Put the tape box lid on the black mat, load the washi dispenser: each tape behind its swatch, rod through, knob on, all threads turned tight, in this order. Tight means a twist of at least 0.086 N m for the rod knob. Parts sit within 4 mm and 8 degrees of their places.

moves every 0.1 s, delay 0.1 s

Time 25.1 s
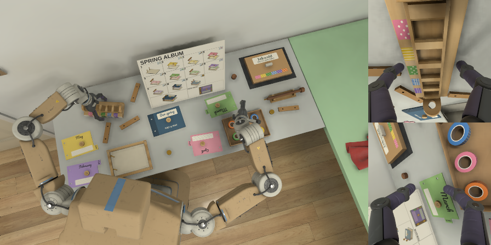C578 R573794328517578560477562425050t500466646i500533647e581745238 L395812336523597500506499600095t500557646i500445647e352730290

R507501490506535525500e503500496 L497472498t500499500
R507502491506534524500e502498495 L497471498e504492499
R507502491507534523500 L497471499e509485498
R507504491507533522500 L498479499e510486498
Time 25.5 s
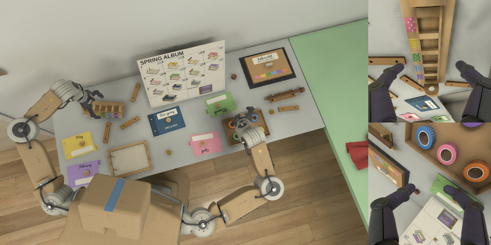C578 R576795324519579559425550457050t500466646i500533647e583745235 L394800336523597500505499600094t500556646i500445647e352724288

R507504491507533522500 L499483499
R506505492507530521500 L499492498
R505506492507528520500
R505507492506527518500 L499499499
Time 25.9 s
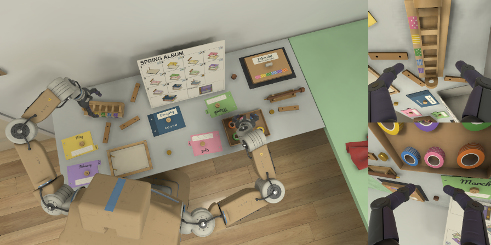C578 R580798321522579558403524504050t500466646i500533647e584747232 L394795336523597500506499600094t500556646i500445647e353720286

R504507493505523515500
R503506495504517511500
R502504496503512508500
hold
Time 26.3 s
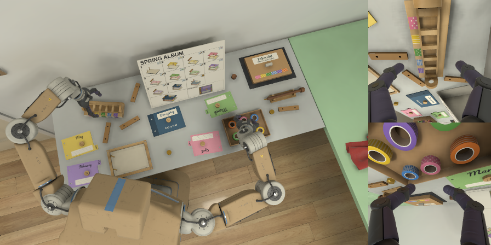C578 R582802319524579557407503535050t500466646i500533647e585750230 L393795336523597499506499600094t500556646i500445647e354720286

hold
R499498499500500500500
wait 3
L498499498
R498498499
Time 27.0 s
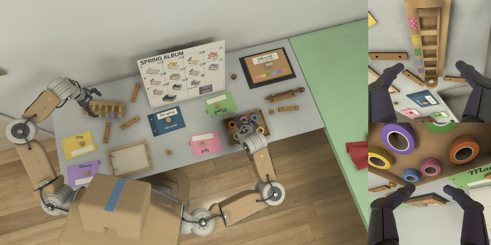C578 R582802318524579557408500538050t500466646i500533647e585750230 L393795336523597500506499600094t500556646i500445647e354720287

L498499499
hold
hold
hold
R499503498500498500500 L500491499
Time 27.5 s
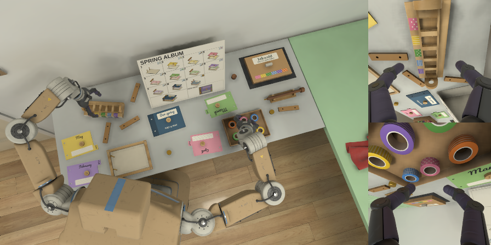C578 R582802318524579557408500538050t500466646i500533647e585750230 L393795336523597500506499600094t500556646i500445647e353720286

R500508498500496500500 L500484499
R500514498500494500500 L500482499
R500517499501494500500 L499484499
R500517499 L499489499
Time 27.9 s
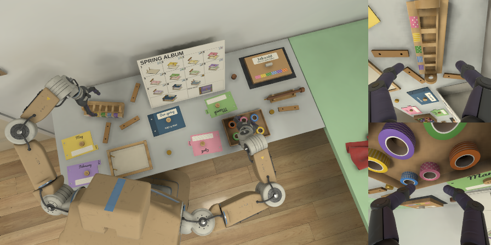C578 R581806318520579558406500533050t500466646i500533647e586752228 L393790337523597500506499600094t500556646i500445647e355717286

R500514499500499500500t500505500i500495500
R499509500 L499499499
R499505500t500505500i500495500
Rt500505500i500495500
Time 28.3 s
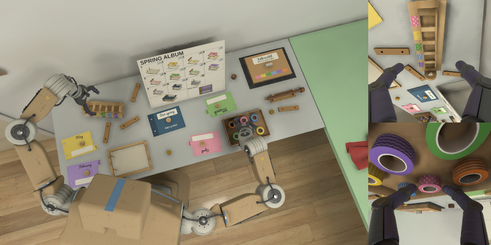C578 R582813318518579558405500530044t500469646i500530647e586754226 L393787337523597500506499600094t500556646i500445647e356716285

Rt500505500i500495500
R499499499t500502499i500497499
R499498499t500506498i500489497
R499494499t500511496i500482494
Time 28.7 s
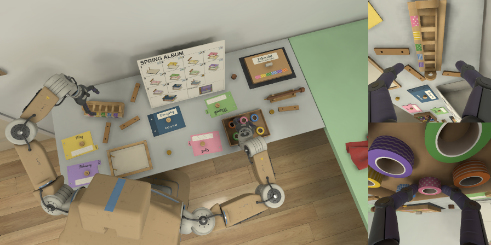C578 R582814319519579558405500530039t500472646i500528647e586755226 L393787337523597500506499600094t500556646i500445647e356716285

R499488499t500513496i500480493
R499482497t500513496i500480494
R499477494
R497476484
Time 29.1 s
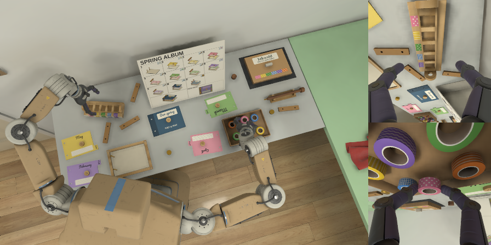C578 R582808318519579559405500530036t500473645i500526646e586753226 L393787337523597499506499600094t500556646i500445647e356716285

R495477474
R495479467
R495481465
R496486471
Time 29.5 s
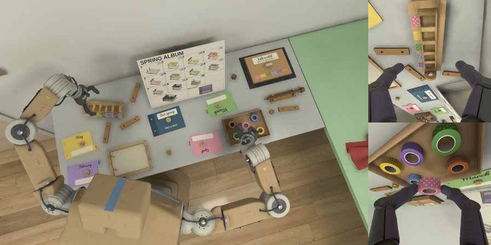C578 R580799306519579559405500530036t500473645i500526646e589750219 L393787337523597499506499600094t500556646i500445647e356716285

R497490480
R497495489
hold
hold
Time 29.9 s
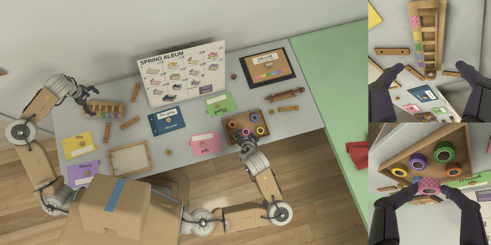C578 R579796299519579559405500530036t500473645i500526646e590748213 L393787337523597499506499600094t500556646i500445647e356716285

hold
B497501504
B487502517
L498498498500500500500 B473503534
R498496496 B462504549
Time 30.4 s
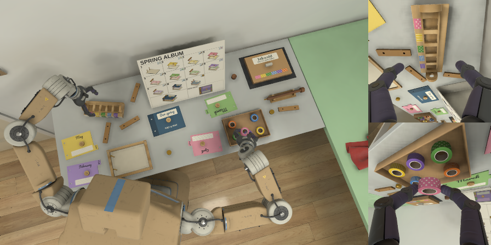C578 R576797301517579559404500528036t500473645i500526646e589748214 L390788334523597500503500600094t500556646i500445647e354716281

L499498495 B454505559
B452505562
B453505561
L500500500 B461504551
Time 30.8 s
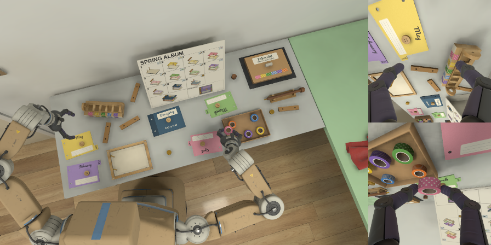C578 R554796302507579561401500511036t500473645i500526646e581748219 L364787303523597504487499599094t500556646i500445647e338716246

B470503539
B485502520
B497502511
B504505519
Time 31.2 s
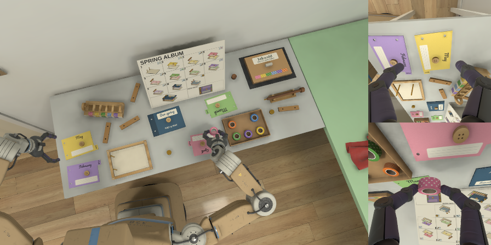C578 R539796301500579561400500500036t500473645i500526646e575748223 L350787280522597507475499597094t500556646i500445647e331716221

B508510535
B511515549
B512518559
B512519563
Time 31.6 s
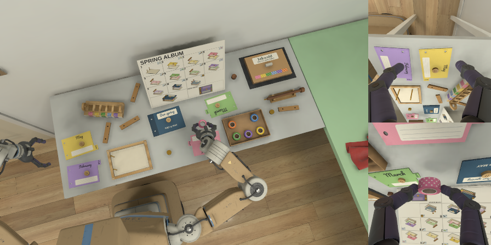C578 R521797312494579561401500490036t500473645i500526646e565748238 L336787273521597508466499594094t500556646i500445647e322716212

B512518561
B511515552
B508511539
B504506520
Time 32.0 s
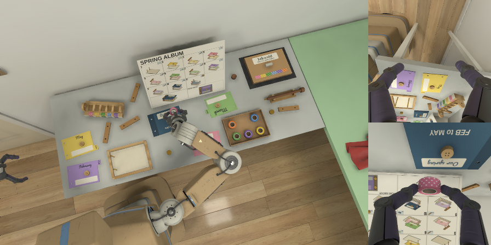C578 R486796328483579559404500472036t500473645i500526646e543748262 L310787256519597512449499586094t500556646i500445647e309716193

hold
hold
hold
hold
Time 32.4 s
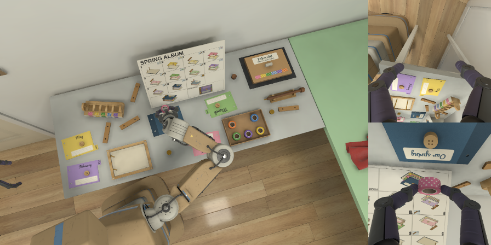C578 R479796330481579558405500469036t500473645i500526646e538748266 L306787252519597513446499584094t500556646i500445647e306716189

hold
hold
hold
R493495499498503504500
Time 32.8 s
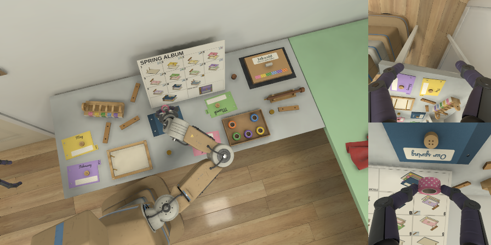C578 R479796330481579558405500469036t500473645i500526646e538748266 L306787252519597513446499584094t500556646i500445647e306716189

R484492499496506509500e491496509
R471488500493510515500e485490513 Le502500503
R460484501490515520500e479486516
R452483501486518524500e475484518
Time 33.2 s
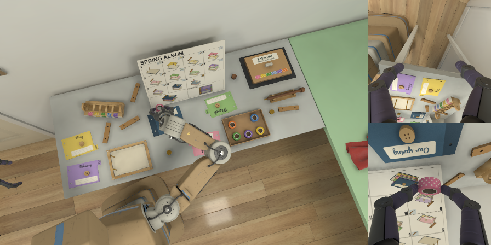C578 R470793331474580555404481482036t500473645i500526646e535746269 L306787252519597513446499584094t500556646i500445647e306715189

R448484501484519525500e473488518
R444485501481521527500e470495519
R443488501479521527500e468499518
R441492502477521526500
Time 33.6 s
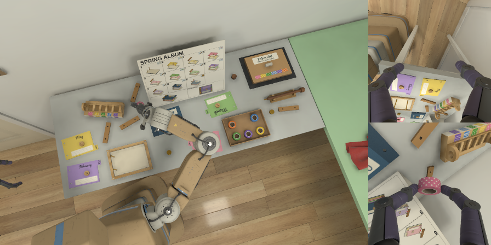C578 R446787332458579544419446520036t500473645i500526646e524741278 L306787252519597513446499584094t500556646i500445647e306716189

R441496502475521525500
R441499501474521524500
R441502501472521523500
R441506502471520521500
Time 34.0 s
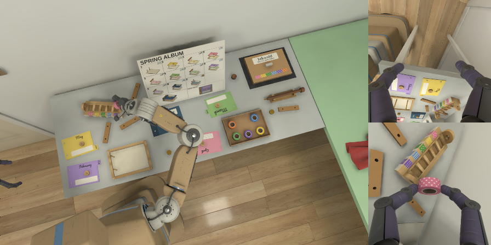C578 R419786334441575531455438564036t500473645i500526646e508743285 L306787252519597513446499584094t500556646i500445647e306715189

R444509502471519519500
R449511501472517517500
R454512501474514514500
R462511501478512511500
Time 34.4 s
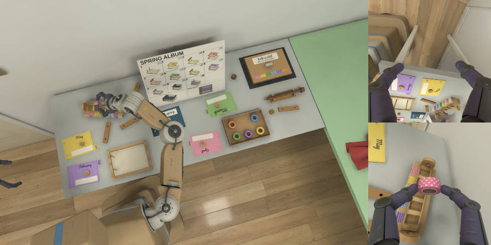C578 R395790335428567518490465593036t500473645i500526646e490749289 L306787252519597513446499584094t500556646i500445647e306715189

R470510501483510509500
R481507500489506506500
R489504499493504504500
R495501499496502502500
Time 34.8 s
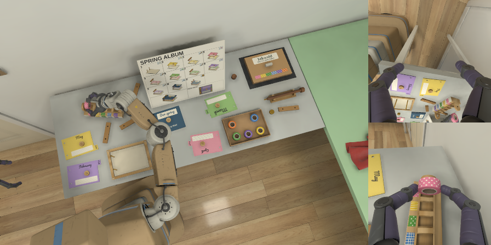C578 R382794336422562512505487599036t500473645i500526646e476753288 L306787252519597513446499584094t500556646i500445647e306715189

hold
hold
R502498498501500500500
hold
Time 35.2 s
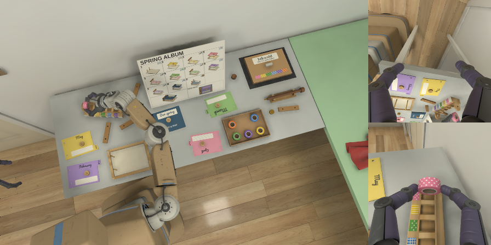C578 R381794336422561511506490599036t500473645i500526646e473753288 L306787252519597513446499584094t500556646i500445647e306715189

hold
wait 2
R502499499
hold
R502499498
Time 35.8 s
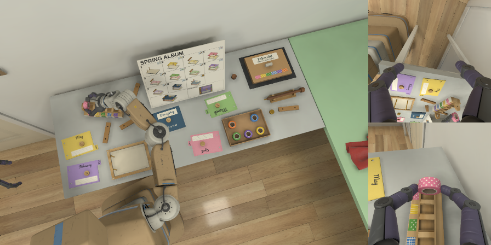C578 R382794337422561511506489599036t500473645i500526646e474753288 L306787252519597513446499584094t500556646i500445647e306715189

hold
hold
hold
R500503499
R499509500
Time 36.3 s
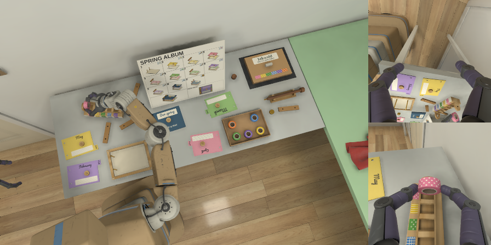C578 R382795337422561511506489599036t500473645i500526646e474753288 L306787252519597513446499584094t500556646i500445647e306715189

R499514500
R500517499500500501500
R500516498
R501513499
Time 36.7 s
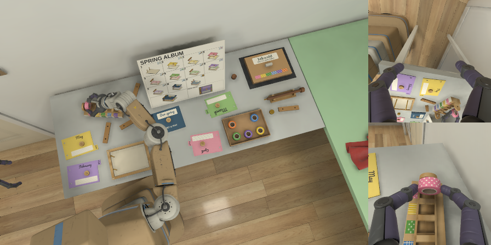C578 R381801337422561511506490599036t500473645i500526646e472756287 L306787252519597513446499584094t500556646i500445647e306715189

R501508498
R501504498t500510497i500486496
R502502498t500503499i500495499
Rt500499500i500501500
